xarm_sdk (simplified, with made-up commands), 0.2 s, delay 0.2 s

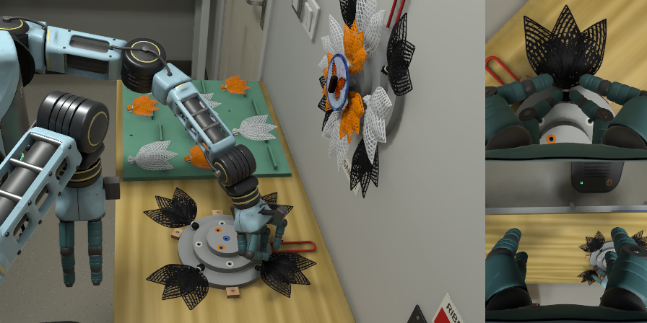R 249 -263 301, 0 0 -100, 0 100 0, 112, tips 19 -66 131, 19 66 131, -19 66 131, -19 -66 131. L 596 -96 52, 35 -35 -87, -70 -71 0, 28, tips 19 22 109, 19 -22 109, -19 -11 130, -19 12 130. Base. Camera 323 -842 926, 20 76 -62, 98 -16 11
right.set_servo_cartesian([249.1, -262.8, 300.9, 179.9, -0.1, -180.0])
right.set_gripper_position(850)
right.move_thumb(18.6, -65.9, 131.2)
right.move_index(18.6, 65.7, 131.2)
right.move_middle(-18.6, 65.7, 131.2)
right.move_ring(-18.6, -65.7, 131.2)
left.set_servo_cartesian([596.5, -96.3, 52.5, 179.9, -29.8, -44.7])
left.set_gripper_position(210)
left.move_thumb(18.6, 22.1, 109.2)
left.move_index(18.6, -21.7, 109.0)
left.move_middle(-18.6, -11.1, 130.0)
left.move_ring(-18.6, 11.8, 130.1)
base.move(0.0, 0.0, 0.0)

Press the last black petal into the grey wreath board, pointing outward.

right.set_servo_cartesian([249.2, -263.3, 300.8, 179.9, -0.1, -180.0])
left.set_servo_cartesian([596.9, -96.4, 49.2, 179.8, -30.0, -44.7])
left.set_gripper_position(209)
left.move_thumb(18.6, 21.9, 108.7)
left.move_index(18.6, -21.2, 108.5)
left.move_middle(-18.6, 2.9, 123.6)
left.move_ring(-18.6, -2.1, 124.2)
base.move(-0.1, 0.0, 0.0)
